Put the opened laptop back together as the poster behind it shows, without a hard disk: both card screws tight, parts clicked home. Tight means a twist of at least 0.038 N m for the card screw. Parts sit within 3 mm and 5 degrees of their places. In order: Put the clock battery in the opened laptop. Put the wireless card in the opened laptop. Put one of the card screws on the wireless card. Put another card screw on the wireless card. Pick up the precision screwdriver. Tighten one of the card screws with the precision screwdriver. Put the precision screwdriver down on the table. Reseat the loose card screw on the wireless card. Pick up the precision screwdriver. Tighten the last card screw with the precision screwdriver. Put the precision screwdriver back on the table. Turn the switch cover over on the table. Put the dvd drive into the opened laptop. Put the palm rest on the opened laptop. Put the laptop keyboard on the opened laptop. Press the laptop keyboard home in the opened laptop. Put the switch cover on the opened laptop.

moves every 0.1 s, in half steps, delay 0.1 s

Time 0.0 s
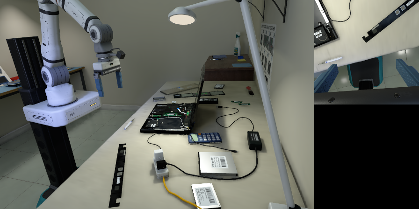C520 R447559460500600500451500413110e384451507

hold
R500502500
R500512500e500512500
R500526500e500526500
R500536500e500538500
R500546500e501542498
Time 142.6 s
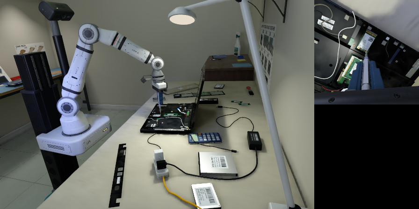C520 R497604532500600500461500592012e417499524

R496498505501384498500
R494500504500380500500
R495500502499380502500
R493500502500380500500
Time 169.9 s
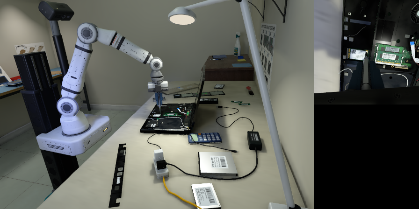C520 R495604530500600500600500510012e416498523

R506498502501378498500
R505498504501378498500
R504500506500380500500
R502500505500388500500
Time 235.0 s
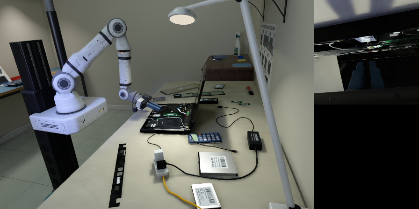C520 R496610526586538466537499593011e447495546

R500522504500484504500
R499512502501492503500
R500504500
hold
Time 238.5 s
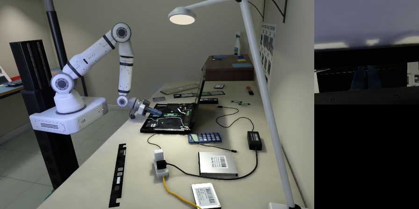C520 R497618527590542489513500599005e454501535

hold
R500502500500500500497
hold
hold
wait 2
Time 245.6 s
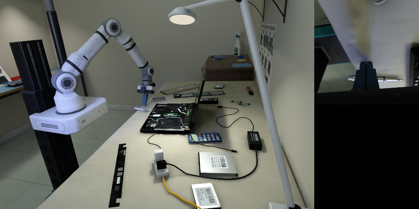C520 R468622579481591462589499454000e435494567

R500506500
R500504500
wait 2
R500502500
R500502500500500500516
hold
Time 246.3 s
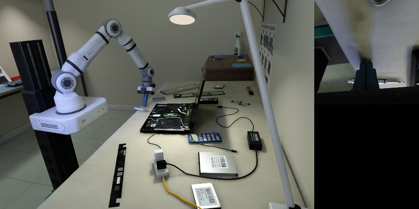C520 R468623579481591462589499455000e436495568

hold
hold
hold
hold
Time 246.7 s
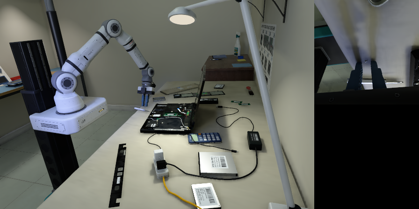C520 R468623579482591462589499454016e436495568

hold
R498492499497496501500
R498484499494492500503
R499474497489484496503
R501468498481474493503
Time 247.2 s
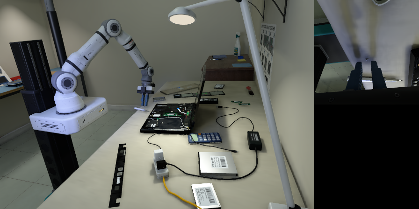C520 R468622579483590460590498457016e435494568

R501470496472464489495
R501478496466458487500
R501486496464454487500
R503488497462452488500
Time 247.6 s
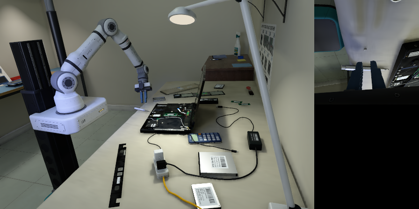C520 R468616578501581442597486482014e429493574

R505490498462452488500
R504492500463452486500
R504494501461450485500
R503496503461450485500
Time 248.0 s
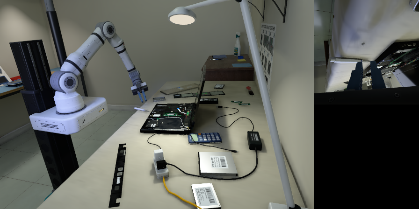C520 R469613577536558427593477527014e421498586

R502498505463450486500
R504498506463452486500
R503502508463452486500
R503506510463452486500
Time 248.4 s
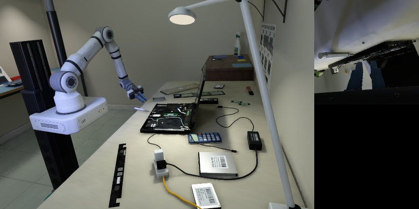C520 R470613579566533433574481564014e417506595

R501512509464452487500
R498518510466456489500
R499526508473468492500
R498530506483480494500
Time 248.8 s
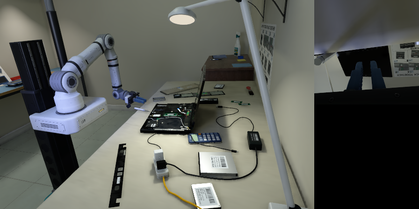C520 R470615580586513451550494586014e416515601

R499528502493488497500
R500524500
R501516498
R500510500
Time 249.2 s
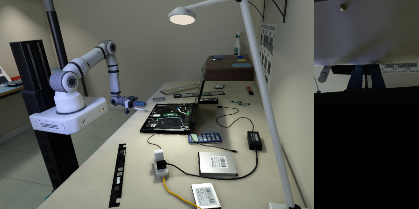C520 R470621581591507459541500591014e417524604

R500506500500500500500
hold
hold
R500504500
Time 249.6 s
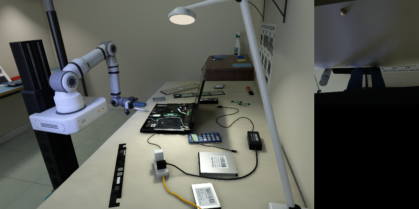C520 R470622581591505459541500591014e417526605

R500502500
R501502498
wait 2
R501500498
hold
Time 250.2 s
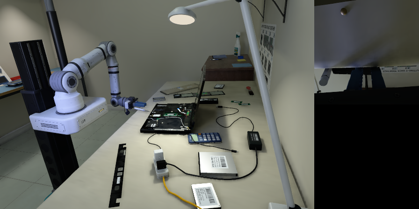C520 R470622581591506460540500591014e417525604

R501498498
hold
hold
R500500500
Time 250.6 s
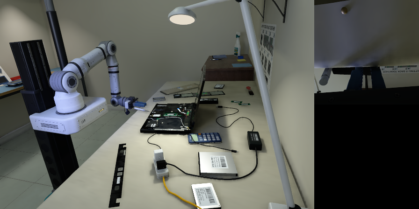C520 R470621581591507459541500591014e417525604

R500502500
R500504500
hold
hold
hold
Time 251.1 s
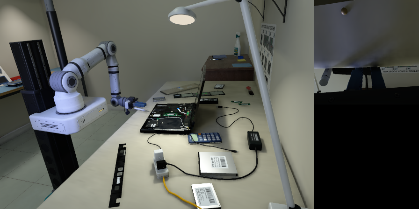C520 R470622581591506459541500591014e417525604

R500502500500500500497
hold
hold
hold
R499502497499502502497
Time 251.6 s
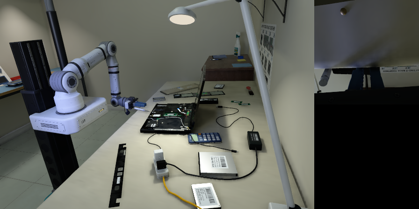C520 R470622581591506460541500591011e417525604

hold
hold
R499502497499500502497
hold
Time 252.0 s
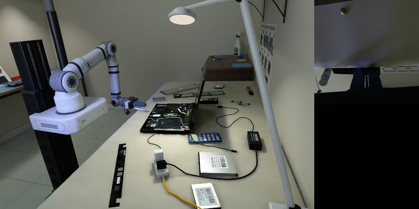C520 R470622581591506459541500591004e417525604

R500502500502500501503
R500502500
hold
R500502500499500502500
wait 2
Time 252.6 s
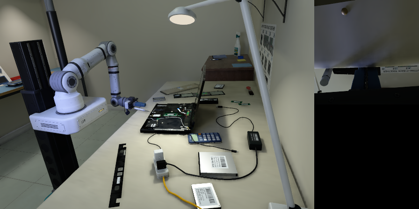C520 R470622581591506459541500591004e417525604

hold
R500500500
R502494501
R505486498
R510480495
R510480495
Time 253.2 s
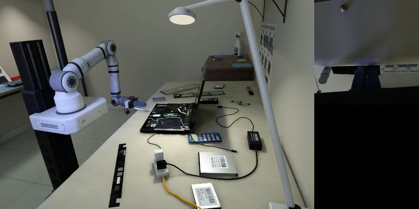C520 R471620581591507459541500591004e417524604

R508484497
R505490498
hold
hold
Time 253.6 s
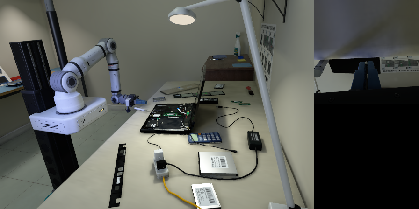C520 R472617580591507459541500591004e419520602

hold
R503500497502500505500
R508502497505500510500
R513502494507500515500
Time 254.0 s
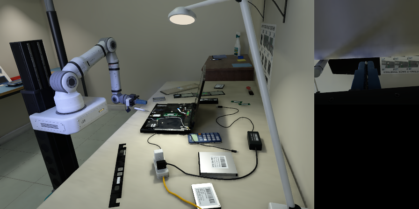C520 R473617579591511459541500591004e419518600

R518502492509500521500
R521504491510500523500
R520504493510500523500
R515502495508500518500
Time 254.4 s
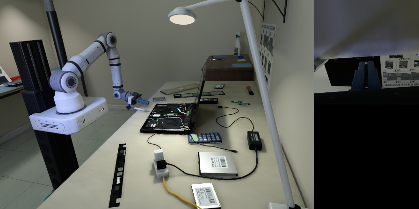C520 R477618578588525460541500591004e421512596

R510502495506500513500
hold
R501500498501500503500
hold
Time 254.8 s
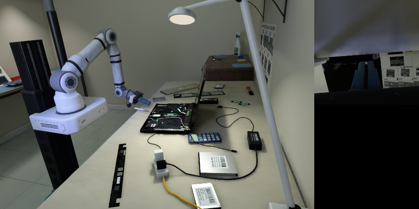C520 R479618577586534461541500591004e423506591

hold
R502494494503504499500
R504490489505510498500
R506484479510520497500
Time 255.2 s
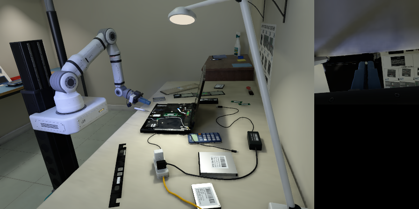C520 R479617576585534460543499590004e423506591

R507482471517530496500
R507482464522540493500
R506484462524546492500
R506488462525550490500
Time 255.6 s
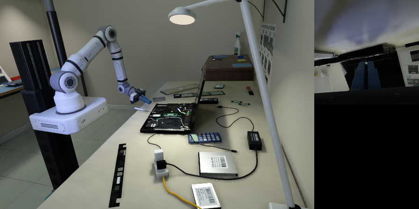C520 R480614569573538443566483573004e425501585

R507490460525550490500
R506492462527550491500
R504494461527550491500
R503494463527550491500
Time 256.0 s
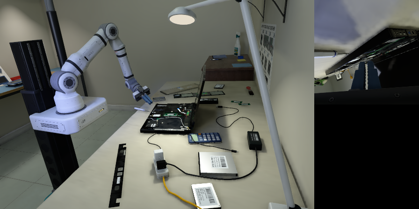C520 R481612561554545429584468544004e428499581

R505496463526550493500
R505498463527552491500
R505498465527552491500
R506498466527550491500
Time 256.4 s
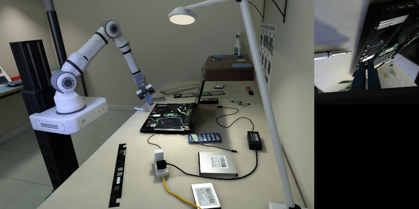C520 R482611553529557423590457503004e433496572

R506500466527550491500
R506500468529552492500
R506500468529552492500
R506502468527552491500
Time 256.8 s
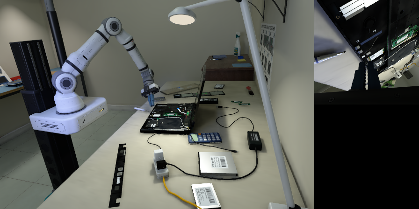C520 R484612545502573432578456455004e438491559

R507502471527552491500
R508502473527550491500
R509500471527548491500
R511500472527548491500
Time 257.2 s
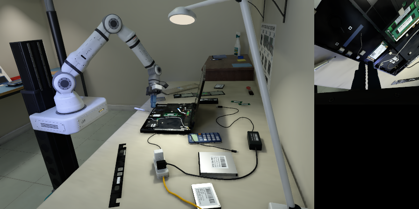C520 R485612540487584448555462426004e441489550

R510502474527550491500
R510502474526550493500
R512502475526548493500
R514500475525548490500
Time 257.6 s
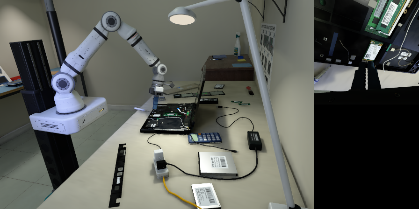C520 R487612534477593472522477405004e442487538

R514500475525548490500
R512502473524544492500
R512504473522538493500
R512502479515526495500
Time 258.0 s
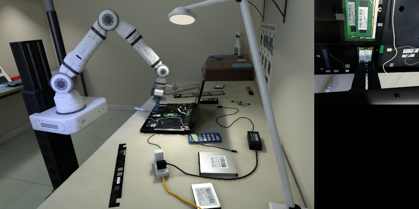C520 R490613529478598497487494401004e443485527

R508500486508514497500
R503500493503506499500
R501500498
hold
